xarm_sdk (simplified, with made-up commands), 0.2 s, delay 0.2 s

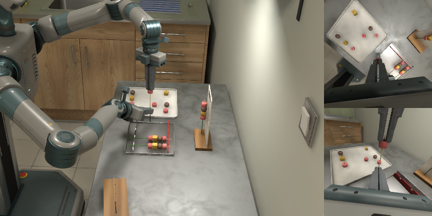R 638 -28 60, 55 72 -44, 80 -60 1, 2. L 638 -27 180, 1 0 -100, 80 -60 1, 7. Base. Camera 695 -1573 1005, 0 86 -51, 100 2 3
right.set_servo_cartesian([638.1, -28.2, 60.0, 179.1, -64.2, 53.7])
right.set_gripper_position(11)
left.set_servo_cartesian([637.9, -27.0, 179.5, 179.6, -0.1, 53.2])
left.set_gripper_position(46)
base.move(0.0, 0.0, 0.0)

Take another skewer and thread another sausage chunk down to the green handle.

right.set_servo_cartesian([638.1, -28.2, 58.6, 179.3, -63.9, 53.7])
right.set_gripper_position(0)
left.set_servo_cartesian([639.3, -26.5, 153.8, 180.1, 0.2, 53.1])
left.set_gripper_position(56)
base.move(0.0, 0.1, 0.0)
